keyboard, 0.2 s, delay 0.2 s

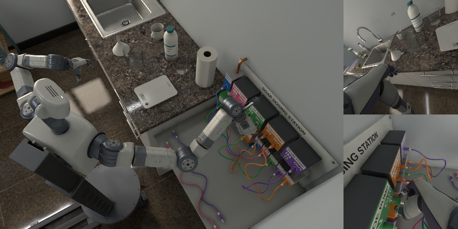R 358 1149 586, 40 80 44, 38 29 -88, 12, tips 14 28 124, 15 67 126, 7 44 67, -10 42 60, -21 40 53. L -526 1104 903, 0 100 0, -47 0 -89, 96, tips 15 12 123, 21 -106 124, 4 -106 125, -13 -107 122, -28 -104 102. Base. Camera 1375, -4 87 50, 100 4 0

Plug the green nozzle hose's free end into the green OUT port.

R> a2 s2 q1 x3 middle 0 0 1 little 0 0 1
